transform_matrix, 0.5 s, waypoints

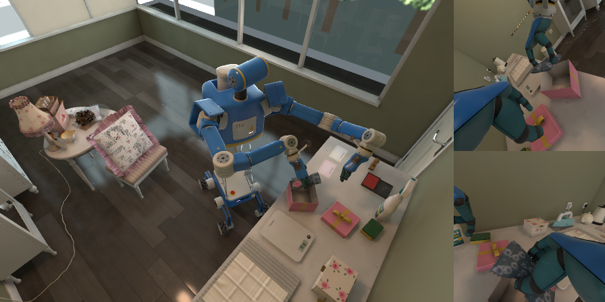R 586 120 1040, 24 47 -85, 89 -45 0, 39, tips 15 18 125, 21 72 126, 4 72 126. L 655 282 1069, 10 3 -99, -29 96 0, 22, tips 15 -21 125, 15 -72 125, 6 -44 75. Base. Camera 1032 -515 2028, -60 27 -75, 41 91 0
right matrix: 0.387 0.891 0.239 0.586 0.756 -0.455 0.471 0.120 0.528 -0.002 -0.849 1.040; gripper: 0.039; thumb: 0.015 0.018 0.125; index: 0.021 0.072 0.126; middle: 0.004 0.072 0.126
left matrix: -0.952 -0.291 0.097 0.655 -0.289 0.957 0.033 0.282 -0.102 0.003 -0.995 1.069; gripper: 0.022; thumb: 0.015 -0.021 0.125; index: 0.015 -0.072 0.125; middle: 0.006 -0.044 0.075
base: 0.000 0.000 0.000

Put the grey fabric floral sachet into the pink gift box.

right matrix: 0.375 0.891 0.257 0.596 0.730 -0.454 0.511 0.127 0.572 -0.004 -0.820 1.037; gripper: 0.021; thumb: 0.016 0.029 0.123; index: 0.021 0.066 0.125; middle: 0.004 0.068 0.125
left matrix: -0.940 -0.286 0.183 0.754 -0.281 0.958 0.055 0.239 -0.191 0.001 -0.982 1.036; index: 0.016 -0.072 0.125
